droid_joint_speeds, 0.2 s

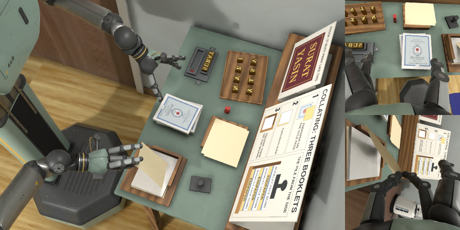R joints 42 51 -120 120 66 -29 37, 454 -133 181, 87 35 -35, 33 14 94, 0, tips 0 -9 146, 23 82 143, 0 6 148, -23 92 138. L joints -21 25 -8 123 -18 -53 123, 475 215 138, 66 -13 -74, -19 -98 0, 126, tips 0 76 145, 23 -102 129, 0 -74 147, -23 -102 129. Torso joints 907. Base. Camera 738 -511 1413, -15 42 -90, 96 27 -4

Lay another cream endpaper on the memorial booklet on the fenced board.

[-0.15, 0.08, -0.01, -0.26, -0.24, 0.06, 0.32, 1.00, 0.000, 0.000, 0.000, 0.000, 0.000, 0.000, 0.000, 0.000, 0.000, 0.000, 0.000, 0.000, 0.21, -0.11, -0.25, -0.17, 0.24, -0.15, -0.21, 0.00, 0.000, 0.000, 0.000, 0.000, 0.000, 0.000, 0.000, 0.000, 0.000, 0.000, 0.000, 0.000, -0.003, 0.000, 0.000, 0.00]
